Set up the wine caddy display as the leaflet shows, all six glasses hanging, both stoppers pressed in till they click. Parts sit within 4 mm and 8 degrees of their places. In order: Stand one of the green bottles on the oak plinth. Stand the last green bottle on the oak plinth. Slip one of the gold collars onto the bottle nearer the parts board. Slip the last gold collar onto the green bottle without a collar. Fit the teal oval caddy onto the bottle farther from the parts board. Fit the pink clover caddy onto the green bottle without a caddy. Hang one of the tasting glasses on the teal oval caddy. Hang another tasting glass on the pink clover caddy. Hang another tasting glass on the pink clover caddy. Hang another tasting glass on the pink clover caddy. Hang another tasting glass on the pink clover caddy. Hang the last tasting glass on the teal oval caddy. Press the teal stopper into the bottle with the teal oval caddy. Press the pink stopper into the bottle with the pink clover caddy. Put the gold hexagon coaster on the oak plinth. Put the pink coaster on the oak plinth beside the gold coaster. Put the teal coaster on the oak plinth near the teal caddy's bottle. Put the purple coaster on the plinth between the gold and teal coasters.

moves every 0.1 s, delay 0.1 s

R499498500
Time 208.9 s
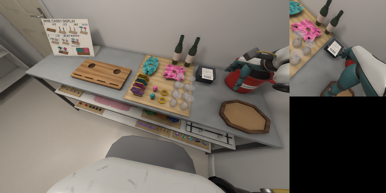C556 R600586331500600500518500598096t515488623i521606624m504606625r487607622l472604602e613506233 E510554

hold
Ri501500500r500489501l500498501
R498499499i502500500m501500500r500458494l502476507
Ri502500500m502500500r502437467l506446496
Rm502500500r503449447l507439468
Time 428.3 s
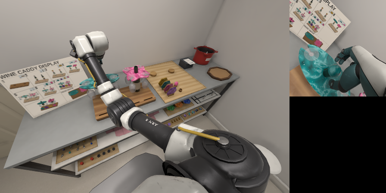C547 R432590381500600500430500571051t515513624i524580625m507580625r490540564l478539557e480586308 E465545

Rr500500502
Rl500500502
hold
Rl501500501
hold
hold
R500499498
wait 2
R500498498
hold
R500496498
R500488498
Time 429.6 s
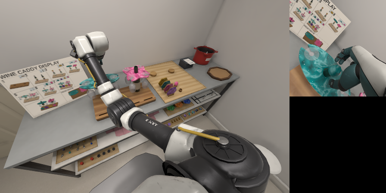C547 R432590381500600500430500571050t515514625i524579625m507580625r490540566l479539559e480587308 E465545

R501478499
R507473502500502500500
R516474506500504500500
R530478512500507500500
R542482517500510500500
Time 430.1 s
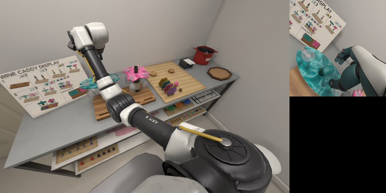C547 R436580383500600500432500574050t515514625i524579625m507580625r490540566l479539559e481582313 E465545

R550489520500514500500
R553495521500517500500
R554501520500518500500
R555503520500518500500
R554505519500517499500
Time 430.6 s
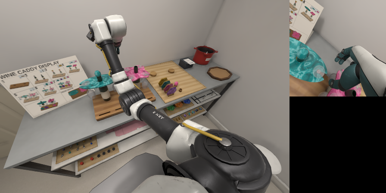C547 R459577392500600500451500587050t515514625i524579625m507580625r490540566l479539559e491584319 E465545

R554507519500516499500
R553510518500514500500
R553513518500513500500
R552514518501512500500
R552515518501510499500
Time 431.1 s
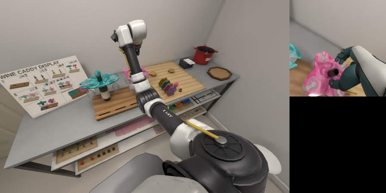C547 R488583403500600500478500597050t515514625i524579625m507580625r490540566l479539559e513591327 E465545

R552517517500509499500
R552519516500508500500
R551520515500507500500
R551521515501506500500
R550522515501506500500
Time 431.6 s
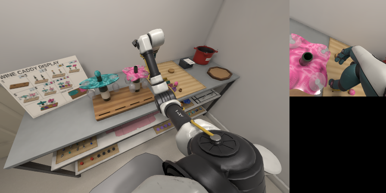C547 R512592411500600500491500600050t515514625i524579625m507580625r490540566l479539559e531595328 E465545

R550523514500506500500
R549524512500505500500
R549526511500505500500
R549528510501504500500
R548529510501504500500
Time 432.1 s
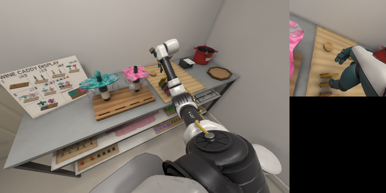C547 R537605418500600499500501600050t515514625i524579625m507580625r490540566l479539559e552596325 E465545

R547531509501503500500
R546532508500503500500
R545532506500503500500
R543531506501503500500
R538528505501502499500
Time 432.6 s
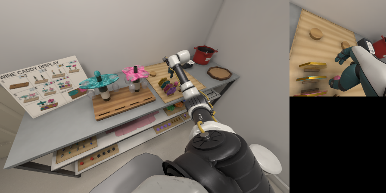C547 R560621423500600499506501600050t515514625i524579625m507580625r490540566l479539559e566594321 E465545

R533523504501502499500
R526518502
R520513501501501500500
R511507500
R504501499500501500500
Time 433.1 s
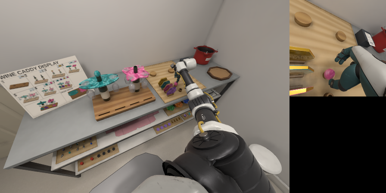C547 R576634425500600500508500600050t515514625i524579625m507580625r490540566l479539559e569593320 E465545

hold
hold
hold
hold
R499505498
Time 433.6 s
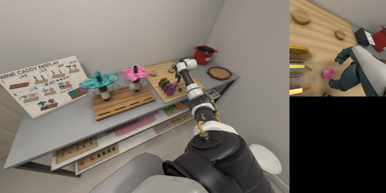C547 R577634425500600500509500600050t515514625i524579625m507580625r490540566l479539559e569593321 E465545

R498512497
R498517497
R499517498
R499515498
R499510498501500499500
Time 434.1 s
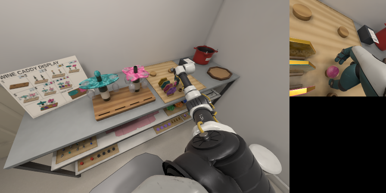C547 R576642425500600500509500600050t515514625i524579625m507580625r490540566l479539559e567595320 E465545

hold
hold
R500498498
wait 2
Rt500512500i500488500m500488500
hold
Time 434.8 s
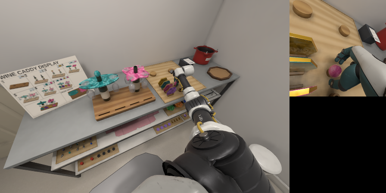C547 R576644425501600500509500600050t515514625i524579625m507580625r490540566l479539559e566596320 E465545

Rt500512500i500488500m500488500
Rt500501499i499500500m500499500
Rt501510497i499498499m500497498r500500498l500500499
Rt501518495i499494498m499494497r500500497l500500497
Rt502522493i499490497m499491496
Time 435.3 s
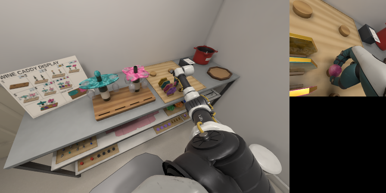C547 R576644425501600500509500600031t515523624i523570625m507570625r490540566l479539559e566596320 E465545

Rt501521494r500500497l501501497
Rt501521494i499489498m500489497r500500497l501501498
Rl501501498
Rr500500497l500500498
Rt501522494l500500498
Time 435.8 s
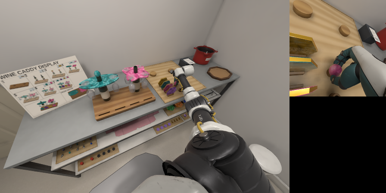C547 R576644425501600500509500600029t515525624i524568625m506569625r490540561l479540555e566596320 E465545

hold
Ri499490497r500501497l500501498
hold
R500493498
R500484498
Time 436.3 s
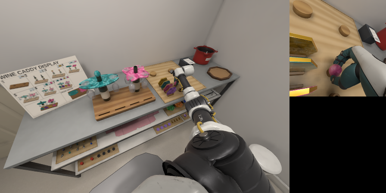C547 R576644425501600500509500600029t515525624i524568625m506569625r490541557l479541552e566596320 E465545

R497476497t502522494r499501499l500501499
R493471496
R486466495
R477459493
R468454491
